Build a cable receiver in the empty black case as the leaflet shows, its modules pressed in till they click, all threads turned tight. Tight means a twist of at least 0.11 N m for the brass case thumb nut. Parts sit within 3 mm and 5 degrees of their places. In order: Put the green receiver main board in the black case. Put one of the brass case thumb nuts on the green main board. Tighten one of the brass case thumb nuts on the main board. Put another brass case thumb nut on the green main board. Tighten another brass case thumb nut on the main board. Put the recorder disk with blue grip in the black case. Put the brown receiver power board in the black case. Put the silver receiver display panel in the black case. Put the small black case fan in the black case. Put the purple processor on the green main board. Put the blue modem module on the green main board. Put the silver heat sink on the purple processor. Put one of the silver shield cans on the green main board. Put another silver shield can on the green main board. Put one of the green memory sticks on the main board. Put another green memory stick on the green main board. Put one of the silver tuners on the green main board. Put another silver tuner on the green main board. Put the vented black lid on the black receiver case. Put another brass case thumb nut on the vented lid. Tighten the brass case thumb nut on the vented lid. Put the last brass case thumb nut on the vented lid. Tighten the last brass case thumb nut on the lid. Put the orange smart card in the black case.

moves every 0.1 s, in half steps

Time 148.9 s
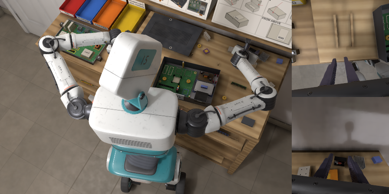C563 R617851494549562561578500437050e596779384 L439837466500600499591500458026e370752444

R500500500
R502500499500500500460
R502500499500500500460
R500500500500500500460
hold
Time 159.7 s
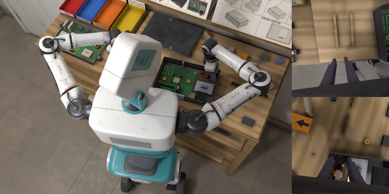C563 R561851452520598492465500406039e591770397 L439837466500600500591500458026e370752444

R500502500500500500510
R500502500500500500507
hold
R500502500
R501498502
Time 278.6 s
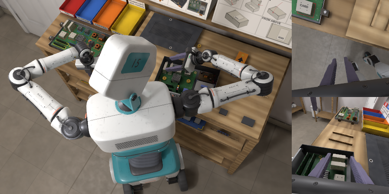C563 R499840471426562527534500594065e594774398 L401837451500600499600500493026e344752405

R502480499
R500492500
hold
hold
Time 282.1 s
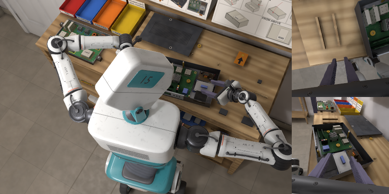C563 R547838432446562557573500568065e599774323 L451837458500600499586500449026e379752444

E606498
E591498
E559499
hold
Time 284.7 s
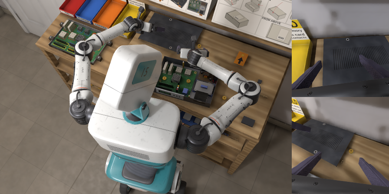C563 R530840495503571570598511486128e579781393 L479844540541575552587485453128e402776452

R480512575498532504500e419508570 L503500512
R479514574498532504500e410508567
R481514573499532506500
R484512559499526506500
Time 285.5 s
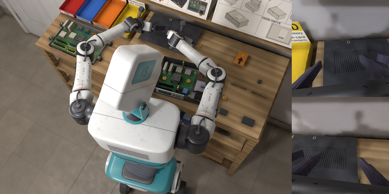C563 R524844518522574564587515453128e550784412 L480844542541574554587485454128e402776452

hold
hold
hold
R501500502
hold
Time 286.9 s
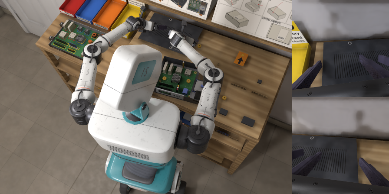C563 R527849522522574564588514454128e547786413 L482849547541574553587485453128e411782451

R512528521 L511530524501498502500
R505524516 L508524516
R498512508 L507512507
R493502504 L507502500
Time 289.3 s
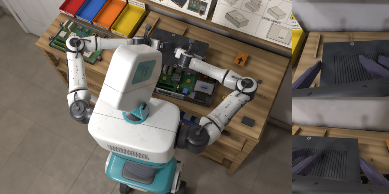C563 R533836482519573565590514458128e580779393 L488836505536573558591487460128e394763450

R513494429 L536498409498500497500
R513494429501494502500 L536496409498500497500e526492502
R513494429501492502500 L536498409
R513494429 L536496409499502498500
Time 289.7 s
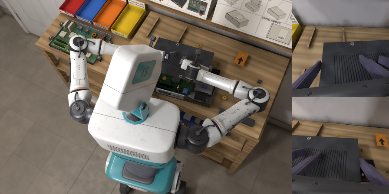C563 R539836466518574565591513460128e589779381 L493837487534573559592487463128e399762451

R510494428501492502500e536492435 L536496409499500498500
R511496430501492502500e533490433 L536498409498500497500
R511496430 L536498409
R507500438502494503500 L533502419499502498500
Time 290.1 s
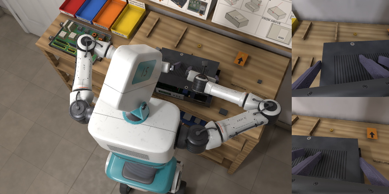C563 R544836449516574565592513463128e596778366 L498837469532574560593487466128e408763451

R499512462 L525514443e542510499
R492516484501494502500 L518520469e523508499
R486508497 L513512484498504497500
hold
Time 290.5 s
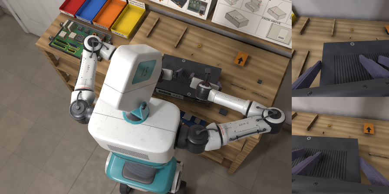C563 R546840444515574565592513464128e598779359 L500840463532574560593487467128e414765451

R485494503 L512496490
hold
hold
R484496505504494502500 L512496490501504497500
R486498504507494503500 L512498490502504496500
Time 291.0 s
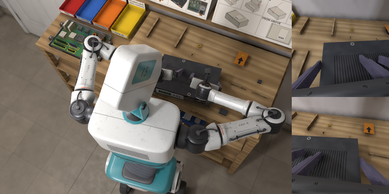C563 R546840444515574566592513464128e598779359 L500840463531573560594487467128e414765451

R485498503508494502500 L512498490505504497500
R485500503 L512500490505502497500
R485500503 L512502490
R483502504 L512504490
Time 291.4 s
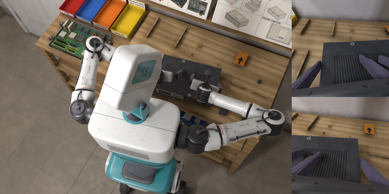C563 R547841444515572568593514465128e599780357 L500841463532571562594487467128e415767451

R483504504 L511506491
R483504504 L511506491
R485506503 L513508491
R485508503 L513510491
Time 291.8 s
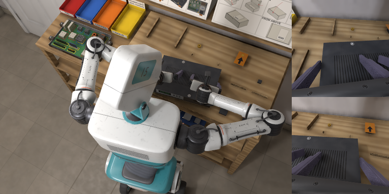C563 R547844444515572568593514465128e598781358 L500844463531571562594487467128e416768451

hold
hold
R491500501501498502500 L507502496499502498500
R500498500500500500500 L500500500500502500500
R505494497 L494498502
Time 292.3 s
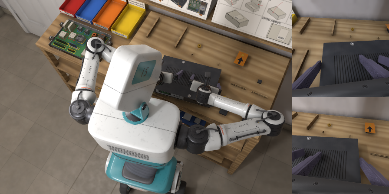C563 R547844444515572568593514465128e598782358 L500844463532571563594488467128e416768451

R509490496 L491494504500500500500
R508486497 L492486503
R502482499 L496480501
R500476500 L498476501e494478499
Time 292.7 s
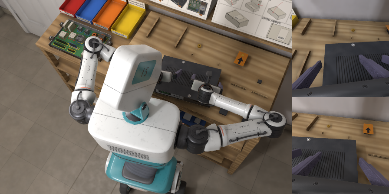C563 R548841443515572568593514465128e599780355 L499841463532571563594488467128e414767451

R502474499e504484495 L498474501498500501500
R508482494493496500500e504480488 L482482502493502504500
R512492490485492503500e506478477 L462492504487504506500
R518498483480490506500 L438498505479506509500
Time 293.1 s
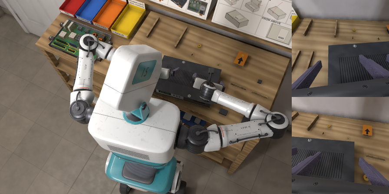C563 R549837442512575565594513467128e600776353 L494837464531575559593488466128e408762451

R525502476474486505460 L420502505473508513500
R528504474472484504460 L412502505469510515500
R528504474470484505460 L411502506469512518500
R528504474469484504460 L411502506470512520500e421484475
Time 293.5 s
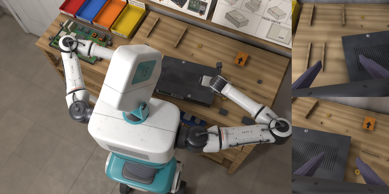C563 R555838436503587548596511476096e601773345 L475838465525589539592491461128e386758447

R527504472469482501460 L411502506472510519500e437484474
R527504472470482498460 L411502506473512520500
R529504471469482497460 L408500506472512523500
R532506472469482497462 L408500506472512523500
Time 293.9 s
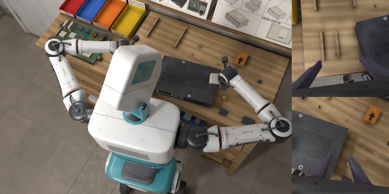C563 R562838430498596527599506487048e601771347 L455838466513598517589496455128e374756442

R532512472469480497500 L415500506474512522500
R532534472471480495500 L433500504480510518500
R530558473474482493500 L454500504487508513500
R521560481481488493500e495508525 L475500502
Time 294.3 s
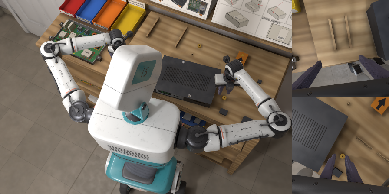C563 R569846424499600504600501501031e600772353 L440837467501600501585499448128e370757440

R512546492491494497500e498506518
R505524497e498504508 L500500500501500502500
Re499500503
hold
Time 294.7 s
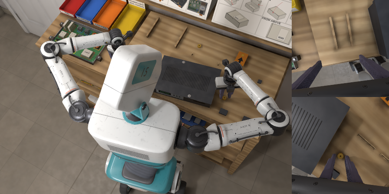C563 R570852423500600500600500504031e600773355 L439837467500600500585500448128e370757441

R498500501
hold
L500500500
R500506500
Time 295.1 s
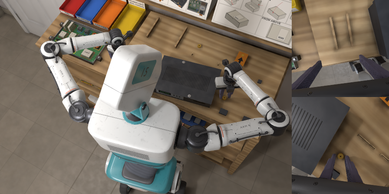C563 R570852423500600500600500504031e600773355 L439837467500600500585500448128e370757441

R501516502
R501522502
R500522500
R500516500500502500500
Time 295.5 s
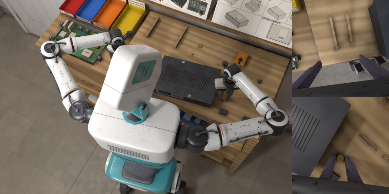C563 R570857423500600500600500504031e599774355 L439837467500600500585500448128e370757441

R502508499
hold
hold
R500500500500500500495
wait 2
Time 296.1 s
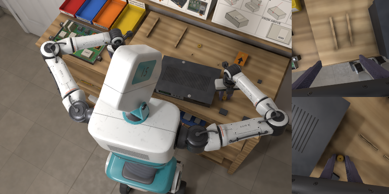C563 R570857423500600500600500503031e599774355 L439837467500600500585500448128e370757440

hold
hold
R500500500500500500495
hold
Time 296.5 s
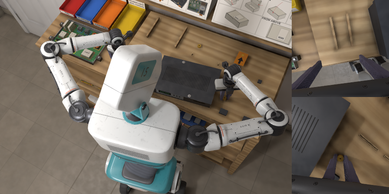C563 R570857423500600500600500503022e599774355 L439837467500600500585500448128e370757440

R500500500500500500495
hold
R500500500500500500495
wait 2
R497488502500498500500
R494468506500494500500
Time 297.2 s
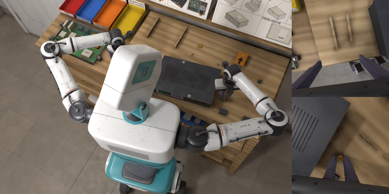C563 R570856423500600500600500504021e599774356 L439837467500600500585500448128e370757440

R489444512499484498500
R480420520500476500500
R471412529498470501500
R463420539498464501500e484464552
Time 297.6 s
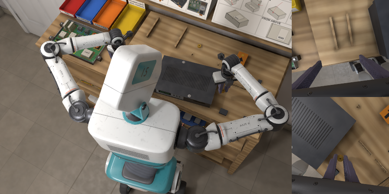C563 R566840428500600500598500521021e598770360 L439837467500600500585500448128e370757441

R452440551500462500500e476468566
R441464560500464500500
R433484566500464500500
R428496572500464500500
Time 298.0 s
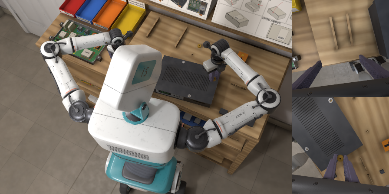C563 R553831440500600499588500548021e592765376 L439837467500600501585500448128e370757441

R425498576502464499500
R425500576503464501500
R427502575501464502500
R427502575501464502500
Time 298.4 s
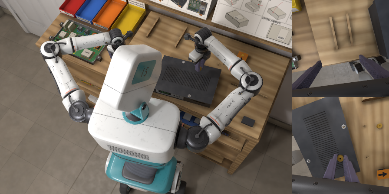C563 R537831457500600499571501570021e578765395 L439837467500600501585501448128e370757441

R427506575503470501500
R429516573503480501500
R443524559503490501500
R465530538
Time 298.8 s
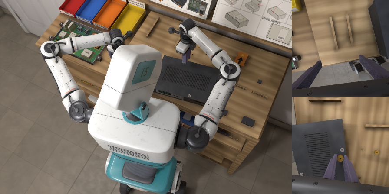C563 R521834472500600499558501581021e560767408 L439837468500600500585500448128e370757441

R484524520
R497512507
hold
hold
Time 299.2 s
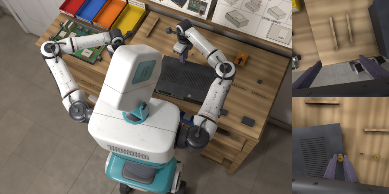C563 R519838475500600500558500581021e557769410 L439837467500600500585500448128e370757441

hold
R500508500
R500518500
R500520500
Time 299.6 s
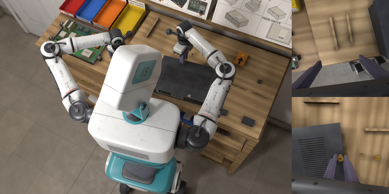C563 R519840475500600500558500581021e557770410 L439837467500600500585500448128e370757441

R500516500
R500510500
hold
hold
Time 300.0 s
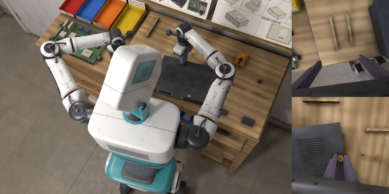C563 R519841475500600500558500581021e557771410 L439837467500600500585500448128e370757440

R500502500502544499500
R500502500502590499500
R500502500500604500500e497490502
R500502500500606500500
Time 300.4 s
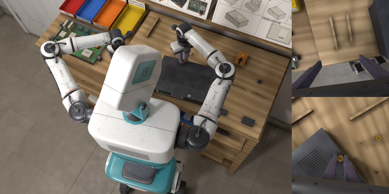C563 R519842475500600500595500530021e557770410 L439837467500600500585500448128e370757440

R500502500500606500500
R500502500500604500500
R500502500500606500500
R500502500500606500500
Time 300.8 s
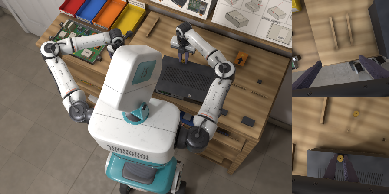C563 R519842475500600500587500451021e557769410 L439837467500600500585500448128e370757440

R500502500500606500500
R500502500500606500500
R500500500500606500500
R500500500500606500500
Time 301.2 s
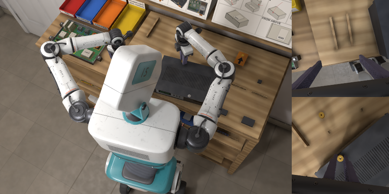C563 R519842475500600500525500403021e557768410 L439837467500600500585500448128e370757440

R500500500500604500500
R500500500500604500500
R500500500500606500500
R500500500500600500510
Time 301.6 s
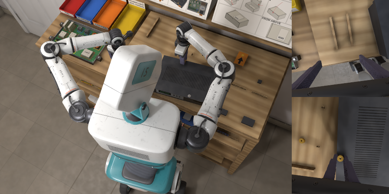C563 R519842475500600500447500415021e557768410 L439837467500600500585500448128e370757440

R500500500500560500506
R500500500500520500500
hold
R500500500500492500500
